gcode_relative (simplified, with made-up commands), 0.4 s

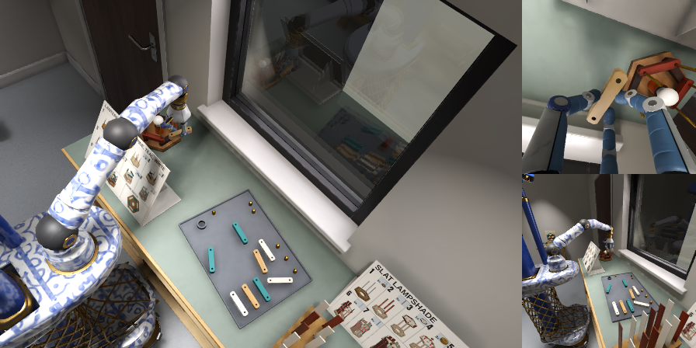R 638 183 183, 0 0 -100, 24 97 0, 23, tips 0 -22 147, 15 9 145, -16 10 145. Base. Camera 60 -632 1423, 47 30 -83, 71 -69 15

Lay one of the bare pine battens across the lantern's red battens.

G91 G1 X0.7 Y79.2 Z2.0 A-0.1 B0.1 C13.8 S7.7
